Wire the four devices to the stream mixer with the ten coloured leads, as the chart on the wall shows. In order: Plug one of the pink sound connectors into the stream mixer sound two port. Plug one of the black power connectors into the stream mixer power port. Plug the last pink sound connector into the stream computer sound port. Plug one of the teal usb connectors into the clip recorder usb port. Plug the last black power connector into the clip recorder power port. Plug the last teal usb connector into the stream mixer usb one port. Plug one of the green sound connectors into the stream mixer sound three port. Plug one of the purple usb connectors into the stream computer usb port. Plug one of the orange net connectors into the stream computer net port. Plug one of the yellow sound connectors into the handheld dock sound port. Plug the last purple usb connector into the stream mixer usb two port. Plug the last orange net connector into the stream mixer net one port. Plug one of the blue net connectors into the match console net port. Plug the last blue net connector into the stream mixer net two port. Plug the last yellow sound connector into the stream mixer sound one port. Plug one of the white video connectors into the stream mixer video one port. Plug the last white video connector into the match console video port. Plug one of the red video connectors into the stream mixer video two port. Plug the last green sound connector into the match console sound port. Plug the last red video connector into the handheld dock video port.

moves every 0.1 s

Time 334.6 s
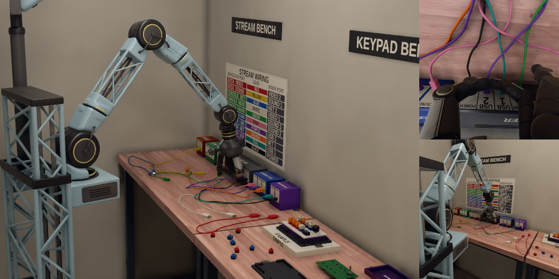C513 R529696908515599507462499593000t500489658i530599674m500507661r470609670e442546873

R501500500t500493500i500522486m500509499r500510492
R498500499t500493501i500518487m500507500r500508493
R497499497500500500500t500493502r500508493
R496495498t500496501r500506495
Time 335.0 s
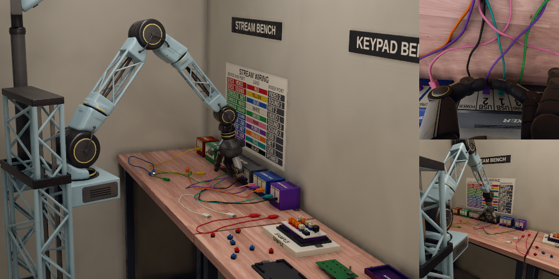C513 R528696908515599508462499592010t500482658i530623659m500515660r470621660e441545873

R496489499500500501500t500499500m500501500
R492486501499500503500t500497500m500505500
R486486504497500506500t500496500
R476489511495500509500
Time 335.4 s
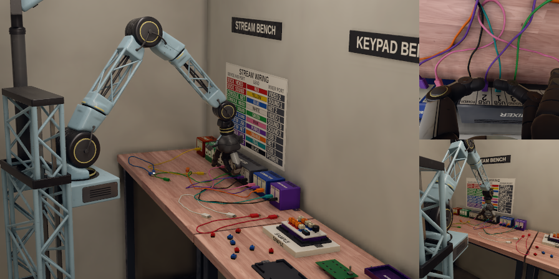C513 R526691908513599507462499592015t500480658i530624657m500518660r470625657e438543872

R468492519494501511500t500498500
R465495532495503508500e486503521
R464498542497505505500e483503525
R465500549499505502500e482503525
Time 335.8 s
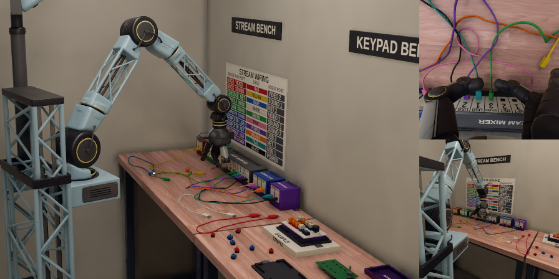C513 R511688920501600500466501594020t500477657i530624657m500520660r470625657e432543879

R467500549500505501500e482504523
R467502549500505501500
R467505548500505501500
R471512542
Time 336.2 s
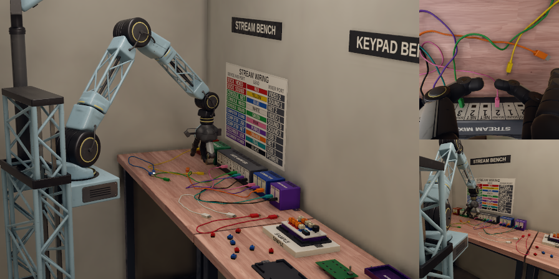C513 R498689940500600499473501596020t500477657i530624657m500520660r470625657e425545889

R477519532501502500500
R485520521
R491516511
R496508504
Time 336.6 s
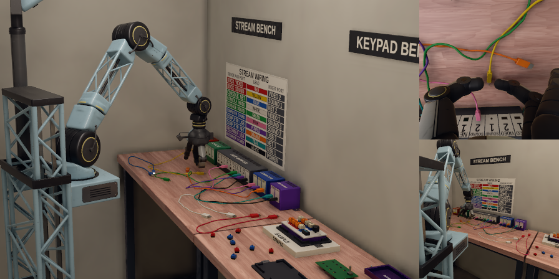C513 R490697950500600499475501597020t500477657i530624657m500520660r470625657e424549895

R498503501
hold
hold
hold
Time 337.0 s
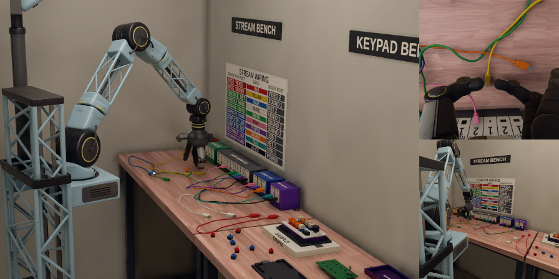C513 R490697951500600500474500597020t500477657i530624657m500520660r470625657e424550896

R501502499501500501500
R501505499503501503500
R501508499504501504500
R500510499505501504500
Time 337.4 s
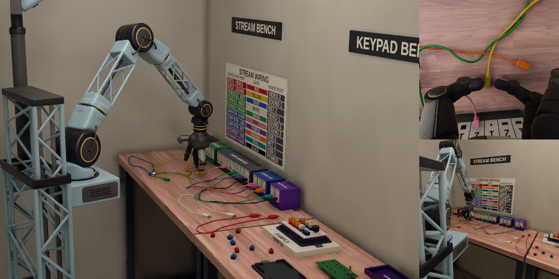C513 R490699950497600503475496597020t500477657i530624657m500520660r470625657e427550894

R499512499504501503500
R500512498
R500508500
hold
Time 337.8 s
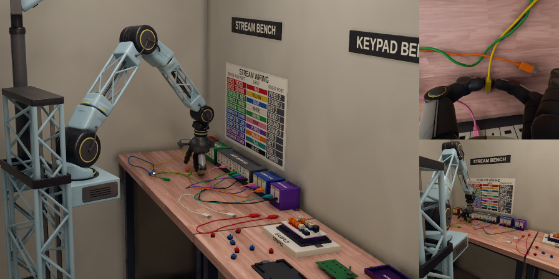C513 R490704950494600506476492597020t500477657i530624657m500520660r470625657e431552894

hold
Rt500502500m500498500
Rt500506500m500495500
hold
Rm500495500
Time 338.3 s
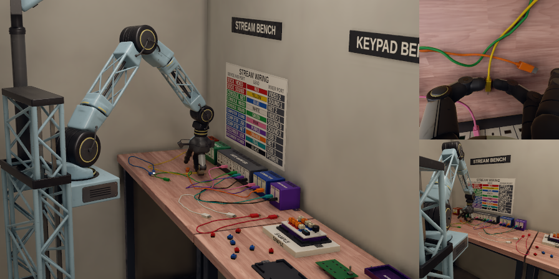C513 R490704950494600507476492597012t500481657i530624657m500517660r470625657e431552894

Rt500503500m500495500
Rt500503500m500495500
Rt500501499m500496498r500499501
Rt500507495i500495504m500487491r500495504
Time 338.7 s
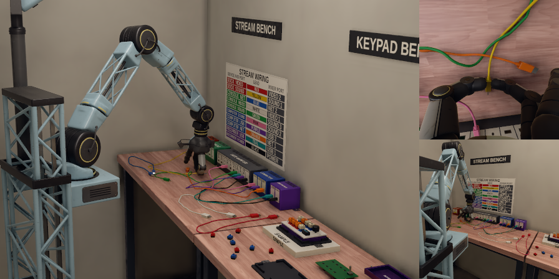C513 R490704950494600507476492597007t500483658i530624657m500514661r470625657e431552894

Rt500513491i500493506m500478484r500493506
Rt500515490i500492506m500477484r500493506
R500499500t500517490i500492506m500475484r500492506
R500493500i500492506r500492506
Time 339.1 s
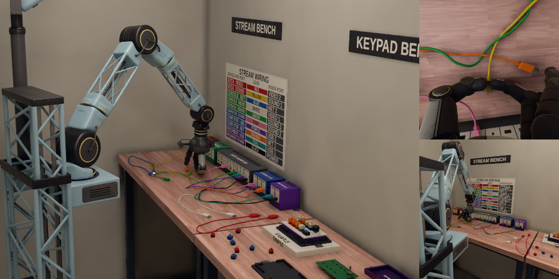C513 R490704950494600507476492597005t500484658i530616664m500512659r470617664e431552894

R500485500t500517489i500492505r500492506e493493497
R500477499i500492505r500492505e490490494
R499475500i500492505r500492505e490490492
R500479500i500492505e492492492
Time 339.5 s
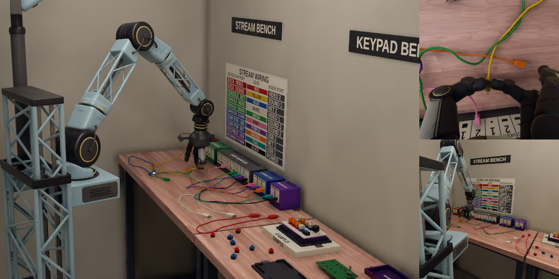C513 R490696950494600507476492597004t500484658i530606670m500512659r470606671e428548891

R500483500i500492505r500494504e495494494
R500491499e497496498
hold
R500500500t500517488i500498501r500500499
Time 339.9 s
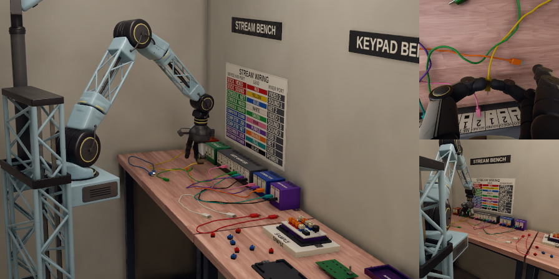C513 R490691950494600507476492597004t500484658i530599675m500512659r470601674e426546890

hold
Ri500499500r500501499
R499499503500500498500r500496502
R498499507499500496500
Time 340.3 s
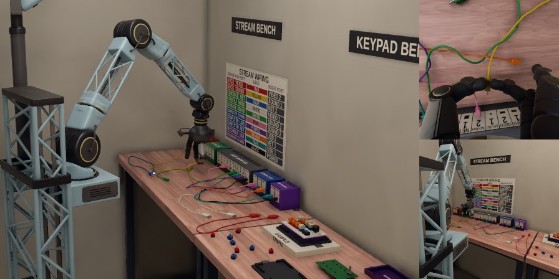C513 R490691951495600507476492597004t500484658i530597676m500512659r470601674e426546890

R495500512498499493500i500498501m500475484
R492501519498495490500
R488501532498484490500r500498501
R484500545499472493500
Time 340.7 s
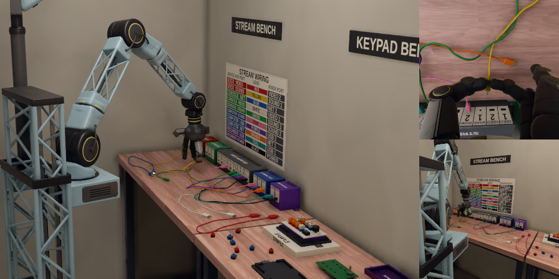C513 R487691959506600504467498594004t500484658i530595676m500512660r470597676e419547895

R484502553500463496500
R484504553500460498500
R486509549500467499500e511519517
R487517542501477500500e509522520
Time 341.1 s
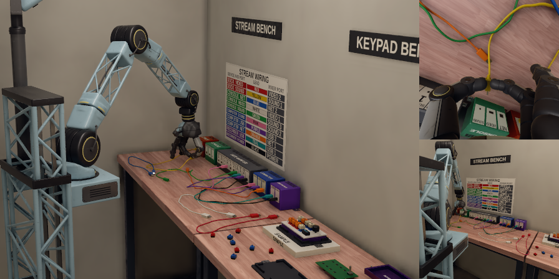C513 R481693980507600507424501565004t500484658i530595676m500511660r470596676e422553901

R491521530501488500500
R495520518
R498516508
R499513502t500513491m500481488
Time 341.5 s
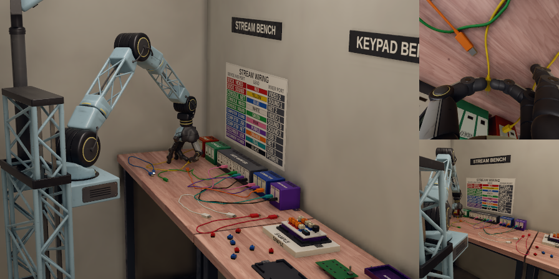C513 R479701989506600508418501557004t500484658i530595676m500511660r470596676e424560908

R500507499t500505497m500493496
Rt500499500m500500501
Rm500501500
Rt500499500
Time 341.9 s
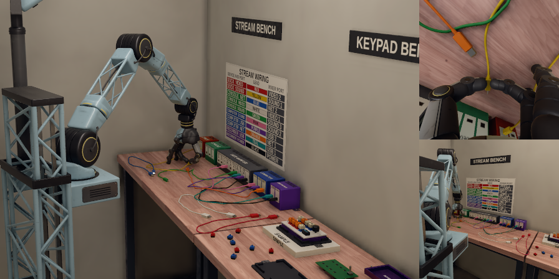C513 R479702989504600509418498557005t500483658i530596676m500512661r470596676e426561907

Rt500498500m500502500
Rt500496500m500504500
Rt500494500i500506497m500507500r500510495
Ri500513493m500507500r500517490
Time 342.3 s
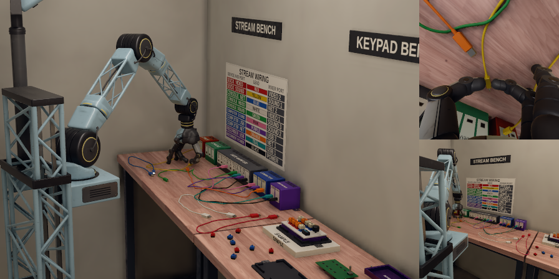C513 R479702989504600509418498557010t500481658i530597676m500514660r470596676e426561907

Ri500523485r500517490
Ri500519487r500515490
Ri500520484r500513490
Ri500509493
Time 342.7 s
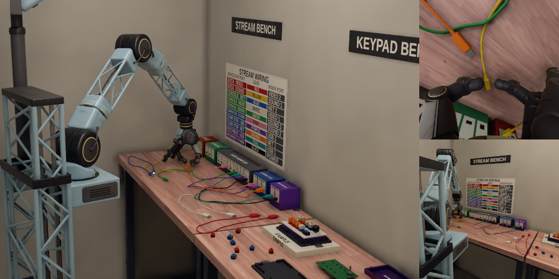C513 R478703989505600508418500557020t500477658i530622660m500520660r470618663e425561908

Ri500503497r500505495
Rr500505496
hold
hold
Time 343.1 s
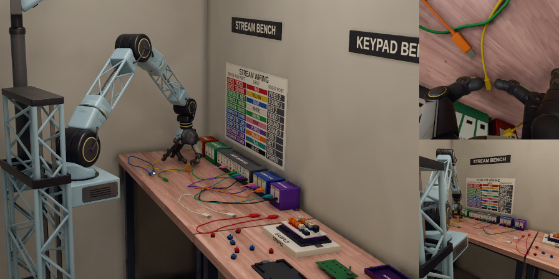C513 R478703989506599508418500557020t500477658i530624657m500520660r470621660e424561908

R500492500r500505496
R500483499500500501500t500499500m500502500
R500472492497499502500r500502498
R500468484494497504500
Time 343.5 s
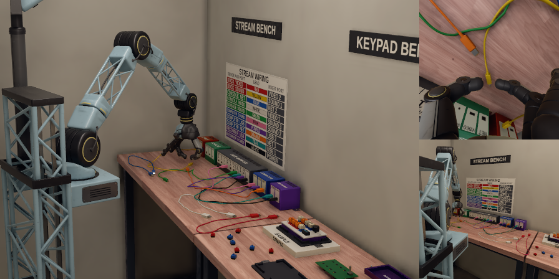C513 R478695987504600506417500556022t500476658i530625657m500522660r470624657e424558906

R500472475494485504500
R501480470495471503500
R501491467497461501500e511486476
R500500469498460500500
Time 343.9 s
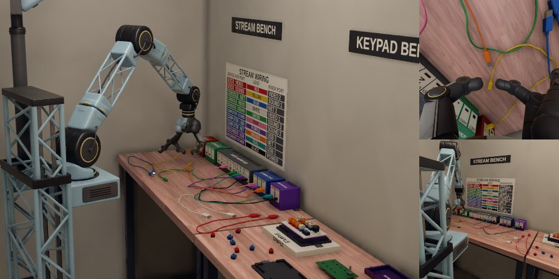C513 R478689975500600501402500518023t500476658i530625657m500522661r470625657e427552896

R499513471499469500500
R501520474499482500500
R500521481499492500500
R499515488500498500500
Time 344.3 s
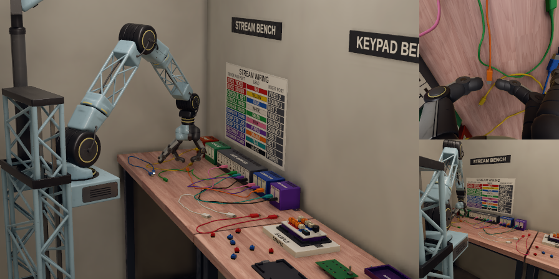C513 R478696966500600500400500493023t500476658i530625657m500522661r470625657e431550892

R500508494
hold
hold
hold
hold
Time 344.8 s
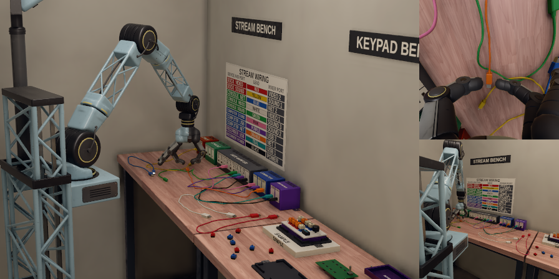C513 R478697965500600500400500494023t500476658i530625657m500522661r470625657e431550891

R500501499502500501500
R500502499504500502500
R501503498507500503500
R500505498509500503500
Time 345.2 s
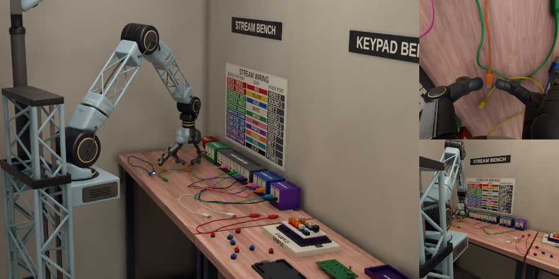C513 R478698965498600505400498494023t500476658i530625657m500522661r470625657e434550889

R500506496511500504500
R500506497512499504500
R501506497511499504500
R500506497509499504500
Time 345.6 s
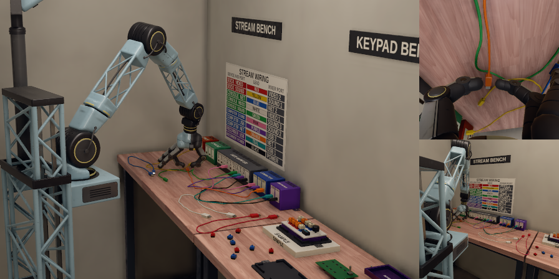C513 R478701964493598520400494492023t500476658i530625657m500522661r470625657e442549880

R500508498
R500511499503500501500
R499508501
R500503500
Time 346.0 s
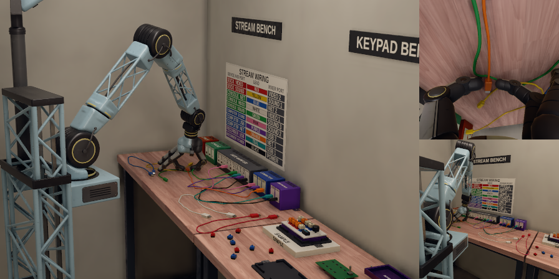C513 R477704964490596525401492492023t500476658i530625657m500522661r470625657e447551878

hold
Rt500502500m500498500
Rt500506500m500494500
hold
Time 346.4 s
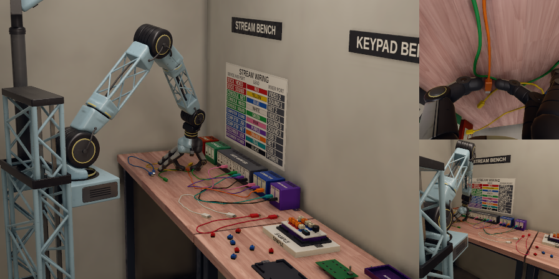C513 R478704963491596525401492492019t500478658i530625657m500520661r470625657e447551877

Rm500494500
Rt500503500m500494500
Rt500503500m500494500
Rt500501498i500499501m500495497r500499500
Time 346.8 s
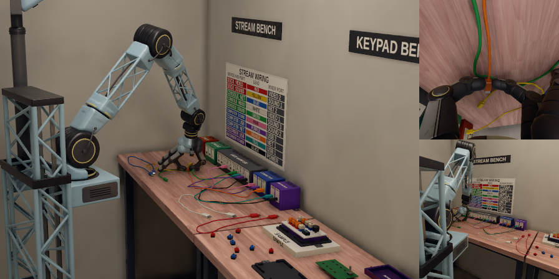C513 R478704963491596525401492492010t500482659i530625657m500515661r470625657e447551877

Rt500501498i500497503r500497503
R500499500t500504497i500495504m500493496r500495504
R500493500i500495505m500495498r500495504
R500485500i500496504r500496503
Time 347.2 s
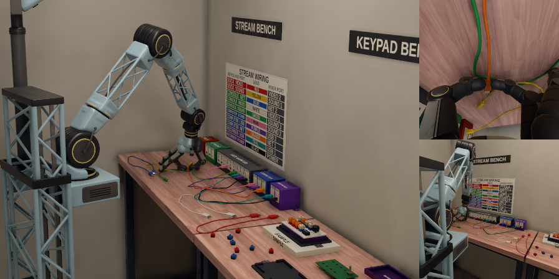C513 R478703964491596525401492492008t500482658i530620660m500513660r470620661e446551877

R500478499i500496503m500494497r500497503e488489495
R500475499t500505498i500499501m500493497r500497503
R500478500m500492497r500496503
R500483500t500506497m500492496r500500499
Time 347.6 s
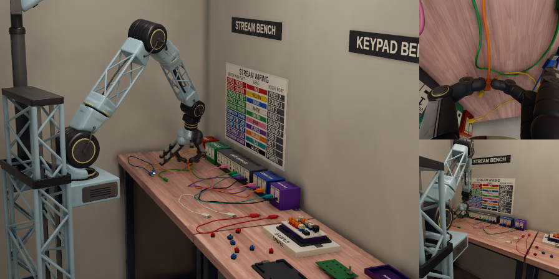C513 R477694963491596525401493492008t500482658i530617664m500513660r470616664e442546874

R500491500i500501499m500490495r500500499
Rt500507496m500489494r500497502
hold
Rt500508496i500498501m500488494r500496503
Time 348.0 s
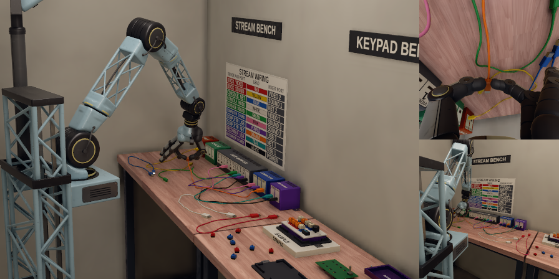C513 R478692963491596525401492492007t500482658i530617663m500513660r470614666e441545873

R500499500i500497502m500487493r500497502
R502493498500503502500t500509495i500496503r500497502
R503486494501508503500i500494504m500486492r500497502
R507481486501518502500
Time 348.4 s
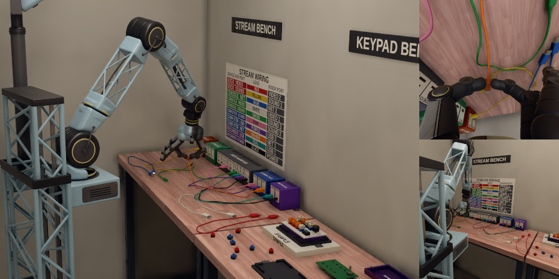C513 R478689963490596526401490497007t500482658i530613666m500513661r470610668e440544872

R510479478501529501500t500510494m500484491r500497502
R516482473500537501500t500511494i500496502m500484490
R521487469500542501500
R529498468500543500500t500512493i500497502m500482489r500498501
